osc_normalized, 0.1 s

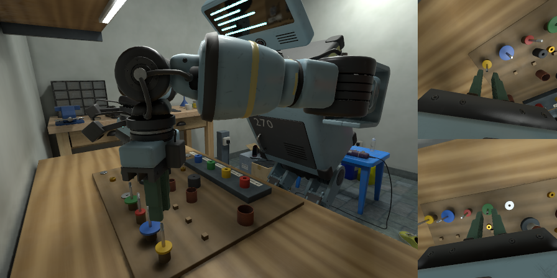R 676 29 110, 23 -1 -97, 4 -100 2, 20. L 675 224 112, 0 0 -100, -70 -71 0, 20. Base. Camera 780 526 308, -55 -80 -25, -82 57 -3

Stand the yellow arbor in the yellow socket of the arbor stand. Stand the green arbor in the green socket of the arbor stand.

[-0.002, -0.001, -0.006, 0.000, 0.000, 0.000, 0.64, -0.001, 0.003, -0.019, 0.000, 0.000, 0.000, 0.63, 0.000, 0.000, 0.000]
